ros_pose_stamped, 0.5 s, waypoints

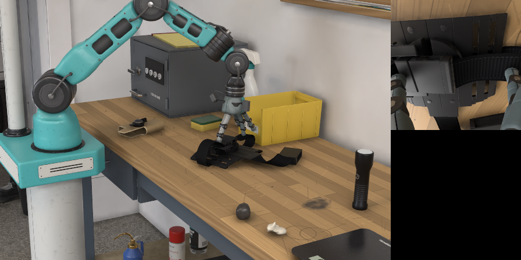R 484 -257 58, -5 -2 -100, 93 37 -6, 106, tips 0 -66 121, 19 83 111, 0 63 123, -19 86 109. Camera -537 -1848 667, 47 83 -30, 87 -49 1
pose: {position: {x: 0.4843, y: -0.2565, z: 0.0582}, orientation: {x: -0.559, y: -0.828, z: 0.022, w: 0.017}}
gripper: {position: 0.1059}
thumb: {thumb_x: 0.0000, thumb_y: -0.0656, thumb_z: 0.1208}
index: {index_x: 0.0193, index_y: 0.0829, index_z: 0.1114}
middle: {middle_x: 0.0000, middle_y: 0.0627, middle_z: 0.1234}
ring: {ring_x: -0.0193, ring_y: 0.0857, ring_z: 0.1088}

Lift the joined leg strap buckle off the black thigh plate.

pose: {position: {x: 0.4820, y: -0.2567, z: 0.0859}, orientation: {x: -0.680, y: -0.733, z: -0.015, w: 0.017}}
gripper: {position: 0.0787}
thumb: {thumb_x: 0.0000, thumb_y: -0.0471, thumb_z: 0.1221}
index: {index_x: 0.0193, index_y: 0.0858, index_z: 0.1086}
middle: {middle_x: 0.0000, middle_y: 0.0447, middle_z: 0.1237}
ring: {ring_x: -0.0193, ring_y: 0.0860, ring_z: 0.1086}
